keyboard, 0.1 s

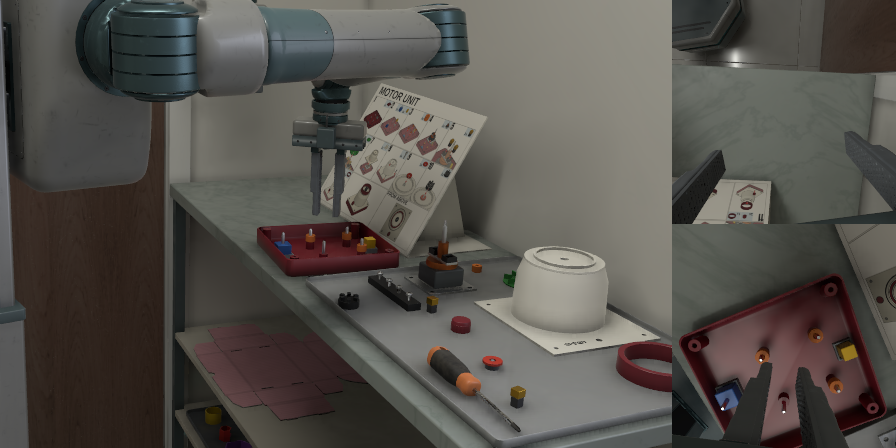R 8 467 1676, 1 100 0, 98 -1 -17, 26. L -189 287 1993, 0 100 0, -59 0 81, 128. Base. Camera 554, 2 28 96, 100 -5 0

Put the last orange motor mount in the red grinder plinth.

R> d23 r4 s6 q1
